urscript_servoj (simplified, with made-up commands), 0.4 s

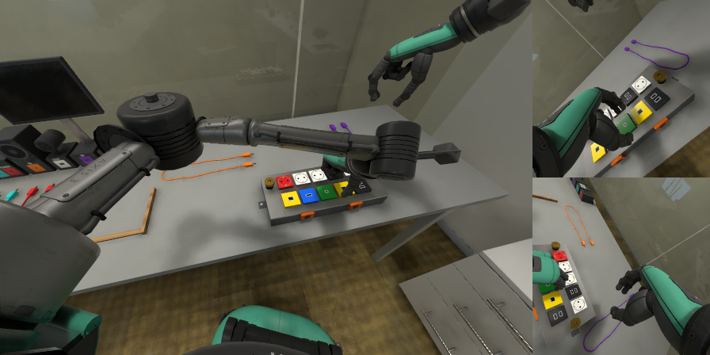R joints 99 42 -68 75 100 -78 -26, 608 -168 1066, 0 0 -100, 52 85 0, 33, tips 15 23 125, 23 71 126, 6 71 125, -10 40 66, -22 39 60. L joints 94 6 -91 99 49 -99 104, 468 -100 906, 0 -1 -100, -97 -23 0, 47, tips 15 -16 125, 24 -79 126, 7 -78 128, -10 -41 66, -21 -39 60. Torso joints 216. Base. Head 12 40. Camera 152 16 1262, 64 16 -75, 20 -98 -3
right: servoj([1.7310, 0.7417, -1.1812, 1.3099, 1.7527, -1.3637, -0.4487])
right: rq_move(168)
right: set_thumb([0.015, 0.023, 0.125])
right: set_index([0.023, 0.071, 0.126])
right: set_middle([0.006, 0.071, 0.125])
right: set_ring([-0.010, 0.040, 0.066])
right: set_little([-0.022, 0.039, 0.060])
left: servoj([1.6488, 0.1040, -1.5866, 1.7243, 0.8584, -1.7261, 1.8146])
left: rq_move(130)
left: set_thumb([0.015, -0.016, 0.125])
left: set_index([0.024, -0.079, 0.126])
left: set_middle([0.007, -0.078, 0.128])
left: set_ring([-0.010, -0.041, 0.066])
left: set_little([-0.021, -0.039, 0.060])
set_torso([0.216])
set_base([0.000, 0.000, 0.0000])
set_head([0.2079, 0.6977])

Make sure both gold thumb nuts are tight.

right: servoj([1.5028, 0.8768, -1.1731, 1.4041, 1.8574, -1.3120, -0.8268])
right: rq_move(167)
right: set_index([0.024, 0.071, 0.125])
right: set_ring([-0.010, 0.041, 0.066])
right: set_little([-0.021, 0.039, 0.060])
left: servoj([1.6760, 0.7019, -1.5777, 2.1290, 0.9118, -1.3172, 1.2581])
left: rq_move(163)
left: set_thumb([0.015, -0.023, 0.124])
left: set_index([0.024, -0.071, 0.125])
left: set_middle([0.006, -0.069, 0.125])
set_base([0.000, 0.000, 0.0002])
